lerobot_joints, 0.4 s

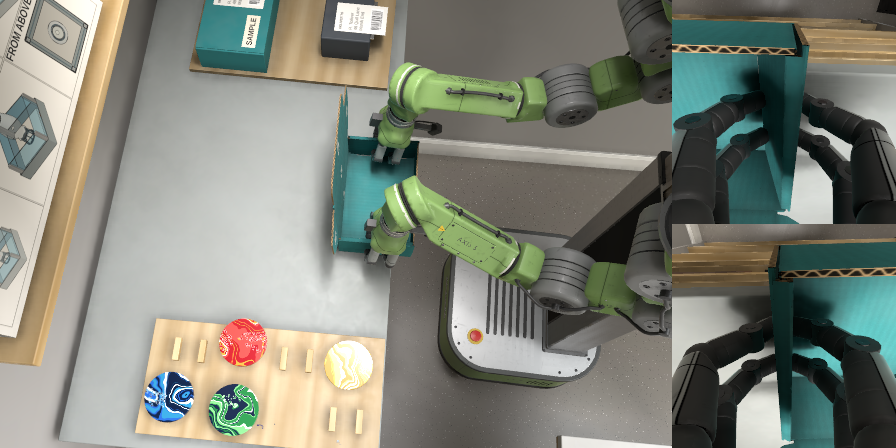R joints -11 -28 78 59 42 -124 -38, 486 -122 30, 16 1 -99, -4 100 1, 3, tips 19 -9 143, 18 10 143, -18 9 143, -18 -9 143. L joints -15 -25 70 68 46 -132 -26, 477 100 35, 16 0 -99, -3 100 -1, 21, tips 18 15 146, 18 -22 147, -18 -20 146, -18 14 146. Torso joints 737. Base. Camera 508 511 1287, 4 -34 -94, -99 -12 0
{"right_j1.pos": -11.3, "right_j2.pos": -28.0, "right_j3.pos": 77.8, "right_j4.pos": 59.1, "right_j5.pos": 42.3, "right_j6.pos": -124.3, "right_j7.pos": -37.8, "right_grip.pos": 2, "right_thumb_x.pos": 18.8, "right_thumb_y.pos": -9.4, "right_thumb_z.pos": 142.9, "right_index_x.pos": 18.4, "right_index_y.pos": 9.6, "right_index_z.pos": 143.3, "right_middle_x.pos": -18.4, "right_middle_y.pos": 9.4, "right_middle_z.pos": 143.2, "right_ring_x.pos": -18.4, "right_ring_y.pos": -9.4, "right_ring_z.pos": 143.1, "left_j1.pos": -15.1, "left_j2.pos": -24.6, "left_j3.pos": 69.5, "left_j4.pos": 68.2, "left_j5.pos": 45.9, "left_j6.pos": -131.5, "left_j7.pos": -25.6, "left_grip.pos": 17, "left_thumb_x.pos": 18.3, "left_thumb_y.pos": 15.1, "left_thumb_z.pos": 145.8, "left_index_x.pos": 18.4, "left_index_y.pos": -22.2, "left_index_z.pos": 146.6, "left_middle_x.pos": -18.4, "left_middle_y.pos": -20.4, "left_middle_z.pos": 146.4, "left_ring_x.pos": -18.4, "left_ring_y.pos": 14.2, "left_ring_z.pos": 146.2, "t1.pos": 737.4, "forward.pos": 0.0, "left.pos": 0.0, "turn_left.pos": 0.0}

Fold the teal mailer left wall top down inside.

{"right_j1.pos": -11.2, "right_j2.pos": -28.3, "right_j3.pos": 78.4, "right_j4.pos": 59.1, "right_j5.pos": 42.6, "right_j6.pos": -124.9, "right_j7.pos": -37.5, "right_grip.pos": 0, "right_thumb_x.pos": 18.7, "right_thumb_y.pos": 9.2, "right_thumb_z.pos": 132.1, "right_index_x.pos": 19.4, "right_index_y.pos": -14.7, "right_index_z.pos": 131.0, "right_middle_x.pos": -17.9, "right_middle_y.pos": -17.8, "right_middle_z.pos": 127.7, "right_ring_x.pos": -18.4, "right_ring_y.pos": 20.4, "right_ring_z.pos": 124.2, "left_j1.pos": -14.8, "left_j2.pos": -24.5, "left_j3.pos": 69.4, "left_j4.pos": 68.1, "left_j5.pos": 45.8, "left_j6.pos": -131.6, "left_j7.pos": -25.9, "left_grip.pos": 0, "left_thumb_x.pos": 18.3, "left_thumb_y.pos": -10.6, "left_thumb_z.pos": 132.6, "left_index_x.pos": 18.4, "left_index_y.pos": 17.3, "left_index_z.pos": 127.0, "left_middle_x.pos": -18.4, "left_middle_y.pos": 18.2, "left_middle_z.pos": 126.5, "left_ring_x.pos": -18.4, "left_ring_y.pos": -22.1, "left_ring_z.pos": 123.9, "t1.pos": 737.2, "forward.pos": 0.2, "left.pos": 0.0, "turn_left.pos": 0.0}
